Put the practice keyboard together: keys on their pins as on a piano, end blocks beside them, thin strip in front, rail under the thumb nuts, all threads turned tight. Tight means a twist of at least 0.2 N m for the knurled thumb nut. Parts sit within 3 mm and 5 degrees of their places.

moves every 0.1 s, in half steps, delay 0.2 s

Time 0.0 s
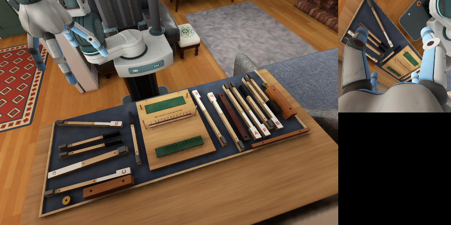C556 R422573349500600500596500530160t500407658i593500658m500593658r407500658e410517416

hold
B499500504
B495500516
B489500532
R501498502 B484499547
R501498502 B481499558
B478499565
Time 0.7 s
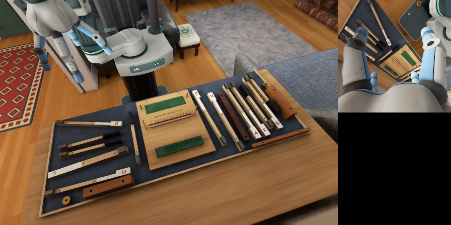C556 R427574350500600500594500535160t500407658i593500658m500593658r407500658e410517417

B476498570
R501500502 B475498572
B476498569
B478499562
B482499553
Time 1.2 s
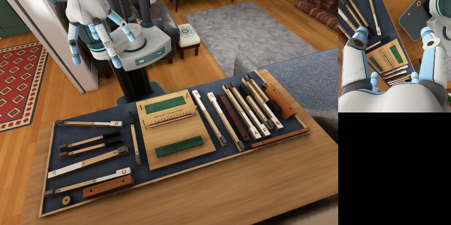C556 R447573362500600500581500558160t500407658i593500658m500593658r407500658e413517421

R499500498 B486499542
B490499529
R499500498 B496500513
R497500500 B506500507
B519500513
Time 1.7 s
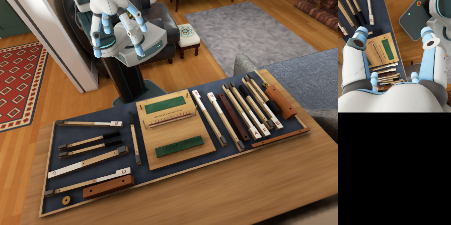C556 R457573371500600500571500571160t500407658i593500658m500593658r407500658e414517425

B534501527
R506502498 B546501538
B554502543
B556502544
B553502541
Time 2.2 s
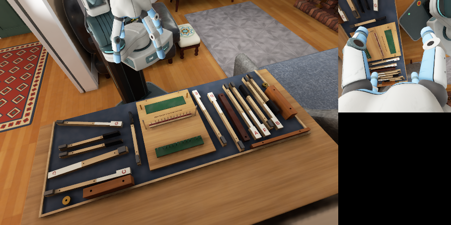C556 R476573363500600500565500576160t500407658i593500658m500593658r407500658e426517416

B545501533
B532501524
B517500513
R494498502 B505500500
B500500486
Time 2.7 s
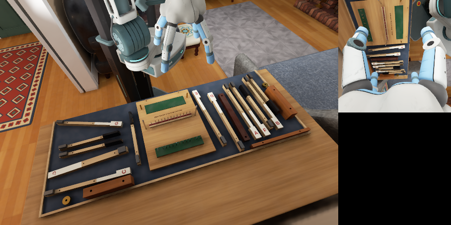C556 R506574354500600500554500584160t500407658i593500658m500593658r407500658e452517398

B501500472
B503500460
B504500450
B504500442
R497500500 B505500434
